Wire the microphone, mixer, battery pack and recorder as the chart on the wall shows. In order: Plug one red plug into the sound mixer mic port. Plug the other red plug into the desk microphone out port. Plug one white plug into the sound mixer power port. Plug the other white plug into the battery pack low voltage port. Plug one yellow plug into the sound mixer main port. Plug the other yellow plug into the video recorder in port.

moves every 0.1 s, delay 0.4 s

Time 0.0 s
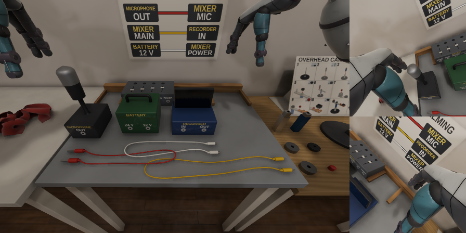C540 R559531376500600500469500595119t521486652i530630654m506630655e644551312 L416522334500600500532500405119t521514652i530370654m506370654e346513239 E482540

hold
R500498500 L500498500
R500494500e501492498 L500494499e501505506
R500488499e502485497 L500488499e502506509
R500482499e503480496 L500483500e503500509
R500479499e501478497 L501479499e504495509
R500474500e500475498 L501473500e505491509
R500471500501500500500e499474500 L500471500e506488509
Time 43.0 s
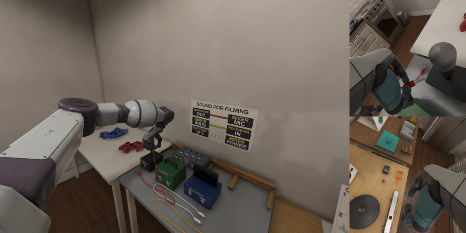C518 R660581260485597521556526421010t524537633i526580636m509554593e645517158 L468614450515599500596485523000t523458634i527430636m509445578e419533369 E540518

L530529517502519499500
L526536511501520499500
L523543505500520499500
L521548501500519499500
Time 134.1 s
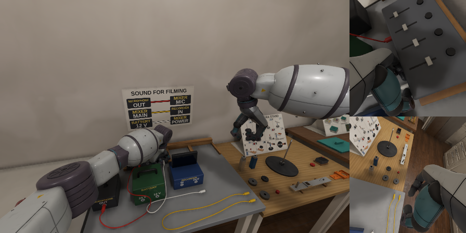C524 R573579377474597501597526498012t524535634i526581635m509554593e647525305 L480656423544587524582450529013t524466633i526420636m509445586e429579318 E486524

R494507501500503500500t500497500i500503500 L496492495
R488516502500507499500t500493500i499506499 L492482490e477499496
R481524502500511498500t500491500i499509500 L484473486e468495494
R476529503500514498500t500489503i498511503e481497522 L479469484
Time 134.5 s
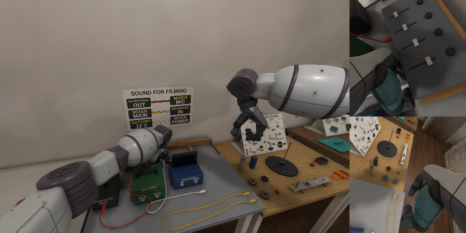C524 R573579377474597501597526498012t524535634i526581635m509554593e646525305 L480656423544587524582450529011t524464633i526420636m508446592e429579318 E486524

R473532503500517499500t496489509i498508507e476492524 L473462483500499500500
R474535502500518498500t497489514i497511514e474497525 L470463481499499501500
R476535499500518498500t498491515i498510516e475504524 L467461482499499501500
R479533497499518498500t502490511i499507511e478507521 L467460483499499501500
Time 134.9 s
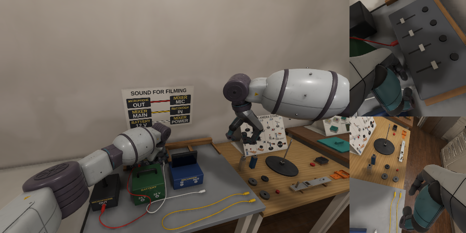C524 R569584377475597503596525489021t524529634i525587635m509554593e643525309 L477649419544587524582451529011t524464633i526420636m508446593e421578316 E486524

R484531494499518499500t502491506i500509505e483509516 L466461483499499501500
R487528492499518499500t500488502i500511501 L466460483499499502500
R491527488498519499500t502489500i500513500 L466463481498498502500
R493524487498519498500t502488500i500511500 L466462482e469474486
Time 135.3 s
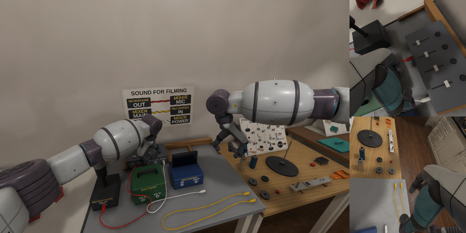C524 R557600378480598510590522462044t521514650i521603652m509554593e630525321 L463631411542587526582451530011t524464633i526420636m508446593e401570310 E486524

R493525487498518498500t499493500 L464463481499499501500e467465484
R491525487497517498500 L464464479498499502500e467457481
R488526489496517498500 L463466476498499502500e469461480
R484526491495517497500 L463468475497499502500e470462477
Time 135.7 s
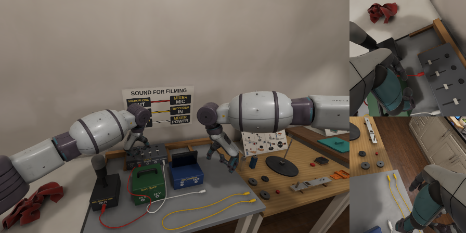C524 R552613374486598512576519438064t523501653i521616655m509554593e626530325 L449615403539588526582454533011t524464633i526420636m508446593e387562305 E486524

R481527492494517497500 L463472473497498501500e471467475
R478527494493517497500 L462473471497498501500e472465472
R478530495493516497500 L462478467496499502500e472470469
R478530496494515497500 L463480465495499502500e474469468
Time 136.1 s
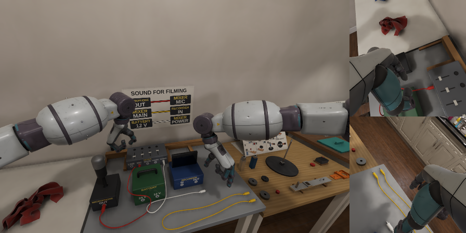C524 R548623370493599511558513420072t522495653i521621655m509554593e620535330 L434601394537589526583456534011t524464633i526420636m508446593e373546296 E486524

R484531497495511498500 L463484463495498502500e475478468
R490531498496507500500 L463485462495498502500e476476465
R495527499498504501500 L463488461495499502500e477477463
R498519499 L464488461496499502500e477486462
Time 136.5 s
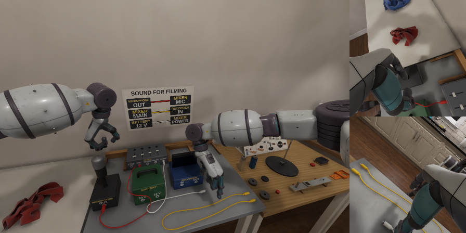C524 R539636367500600502537502407072t522495653i521621655m509554593e610542337 L419590381534591524583459538011t524464633i526420636m508446593e362533283 E486524

R500510499501500500500 L463491460496499502500e478492462
R500503500 L462492461496499502500e480487460
L462492461496499502500e482487460
L464492461497499503500
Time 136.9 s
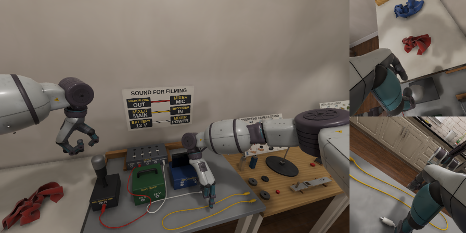C524 R535647366501600497528497404072t522495653i521621655m509554593e606547338 L406585367531593521583463541011t524464633i526420636m508446593e354525271 E486524

L464494461497499503500
L465495463497500503500
L468495467497500502500
L473496471498499502500
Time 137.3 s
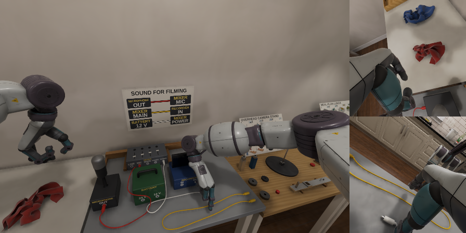C524 R535649366501600498528497404072t522495653i521621655m509554593e605549339 L388581348528595517584467544011t524464633i526420636m508446593e343521250 E486524

L478497477498499502500
L483497482e496500481
L491498490499500501500e498499490
hold
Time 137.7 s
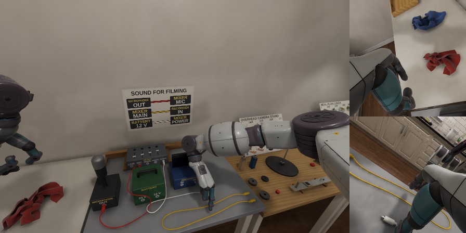C524 R535649366501600498528498404072t522495653i521621655m509554593e606549339 L375579333525596514584471546011t524464633i526420636m508446593e338525235 E486524

hold
L500501501
hold
hold
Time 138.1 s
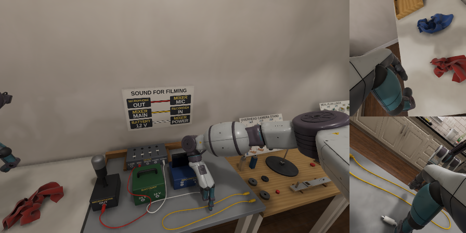C524 R535649366501600498528498404072t522495653i521621655m509554593e606549339 L369578327523596513585473546011t524464633i526420636m508446593e336525229 E486524

R504503501
R508507503
R511509504
R510508504
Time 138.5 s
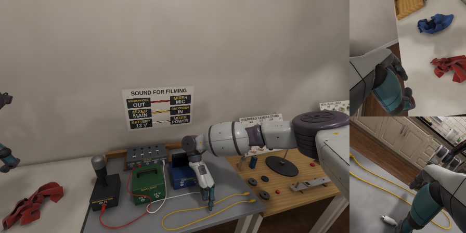C524 R535649366501600498528497404072t522495653i521621655m509554593e605549339 L369579327523596513585474546011t524464633i526420636m508446593e336525229 E486524

R506507503
R502507501
R500508500
R499508500
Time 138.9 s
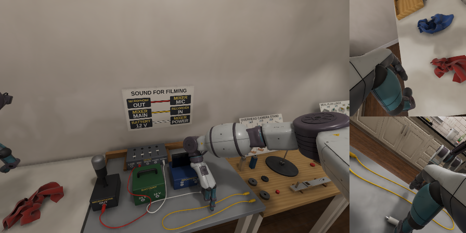C524 R539652367501600498528497404072t522495653i521621655m509554593e607550338 L369579327523596513585474546011t524464633i526420636m508446593e336525229 E486524

R500508500
R500507499
R502505495
R502502491
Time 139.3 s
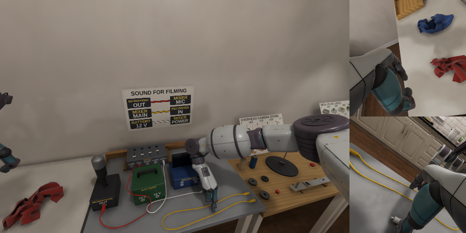C524 R540655368501600498528497404072t522495653i521621655m509554593e606552338 L369579327523596513585474546011t524464633i526420636m508446593e336525230 E486524

R503502489
R504501488
R504501488
R504502488t500502500
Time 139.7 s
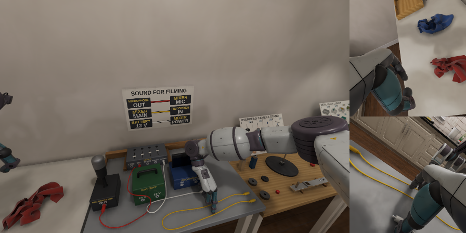C524 R540657366501600498528498404074t521493653i521621655m509554593e607553338 L369579327523596513585474546011t524464633i526420636m508446593e336525230 E486524

R504501488e506497497
R504501489t500503500i500501499
R502497494
R500492501
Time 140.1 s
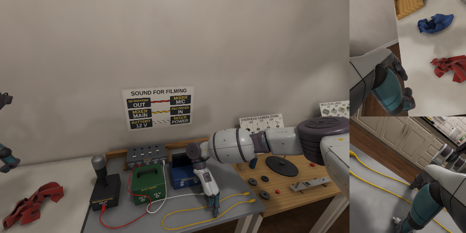C524 R541657362501600498528498404073t521494653i521620655m509554593e610552336 L369579327523596513585474546011t524464633i526420636m508446593e336525230 E486524

R499484503
R499479502t500499500
R499485501
R500495500
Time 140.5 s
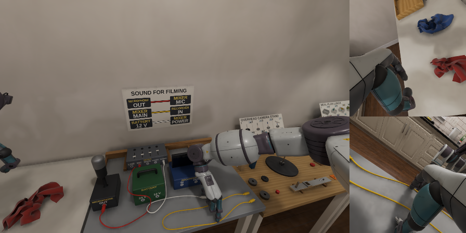C524 R542657358501600498528498404071t521496653i521621654m509554593e612551335 L369579327523596513585474546011t524464633i526420636m508446593e336525230 E486524

hold
hold
hold
hold
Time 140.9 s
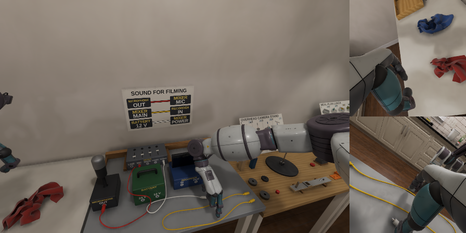C524 R542650359501600498528498404072t521495653i521621654m509554593e613549335 L369579327523596513585474546011t524464633i526420636m508446593e336525230 E486524

Rt500505500i500494500
Rt500508500i500490500
Rt500511500i500488500
Rt500511500i500489500
